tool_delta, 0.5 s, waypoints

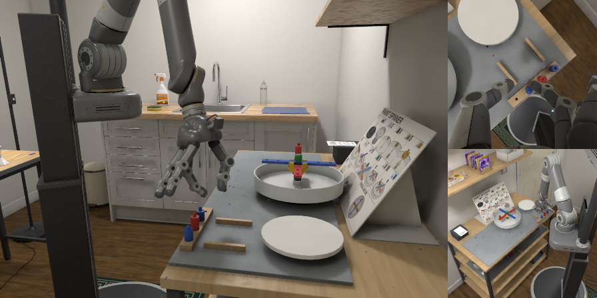R -35 297 781, 22 92 -32, -82 0 -57, 32, tips 0 -29 175, 30 124 157, 0 27 178, -30 124 157. Base. Camera 416, 0 25 97, 100 2 0

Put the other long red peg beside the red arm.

R502559528503502494501t500500500i500500500m500500500r500500500 B500500500
